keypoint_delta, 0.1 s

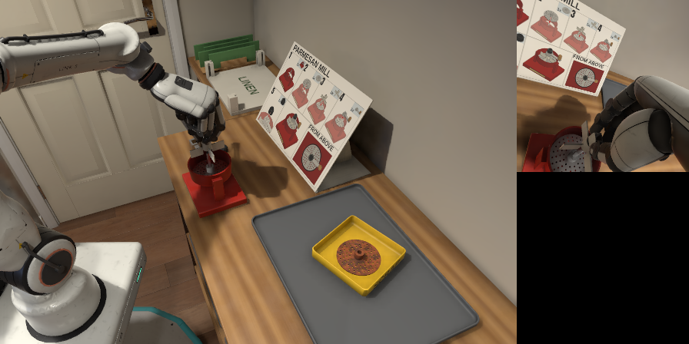R -161 581 813, 4 100 4, 100 -4 -4, 3, tips 21 53 176, 35 82 179, 9 73 176, -14 61 79, -31 60 72. Camera 786, -3 66 75, 100 4 0

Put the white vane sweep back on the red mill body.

R500506501504500498495500499t504511497i498489497m500500500r499500500l501500500
